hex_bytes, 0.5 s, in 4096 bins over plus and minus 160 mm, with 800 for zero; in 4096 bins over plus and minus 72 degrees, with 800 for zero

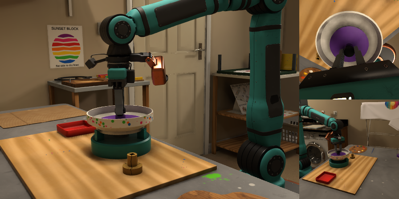R -89 183 878, 0 100 1, 2 -1 100, 30. Camera 316, 0 18 98, 100 2 0

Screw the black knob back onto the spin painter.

80180380C7FF7FEE27CDB
